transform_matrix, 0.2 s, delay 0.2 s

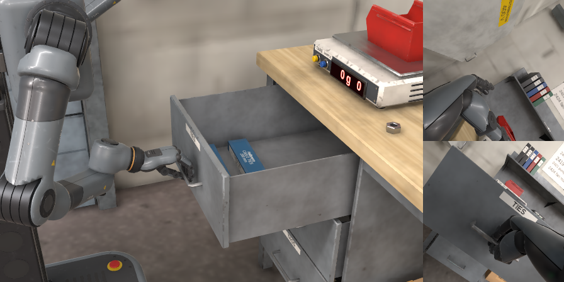R 329 -62 69, 51 1 -86, 86 0 51, 0, tips 17 49 120, 25 59 124, 6 55 124, -14 61 120. L 480 352 541, 58 -79 17, -80 -60 -3, 96, tips 17 13 122, 29 -106 124, 6 -107 125, -18 -107 121. Camera 25 -1214 854, 28 82 -50, 95 -32 -1
right matrix: -0.006 0.861 0.509 0.329 1.000 0.000 0.011 -0.062 0.009 0.509 -0.861 0.069; gripper: 0.000; thumb: 0.017 0.049 0.120; index: 0.025 0.059 0.124; middle: 0.006 0.055 0.124; ring: -0.014 0.061 0.120
left matrix: -0.125 -0.803 0.583 0.480 0.124 -0.595 -0.794 0.352 0.984 -0.027 0.174 0.541; gripper: 0.096; thumb: 0.017 0.013 0.122; index: 0.029 -0.106 0.124; middle: 0.006 -0.107 0.125; ring: -0.018 -0.107 0.121

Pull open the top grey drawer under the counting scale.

right matrix: -0.006 0.871 0.490 0.261 1.000 0.004 0.005 -0.062 0.003 0.490 -0.871 0.070; thumb: 0.021 0.069 0.108; index: 0.023 0.042 0.117; middle: 0.006 0.048 0.120; ring: -0.014 0.059 0.119
left matrix: -0.126 -0.803 0.583 0.478 0.124 -0.596 -0.794 0.351 0.984 -0.027 0.174 0.542
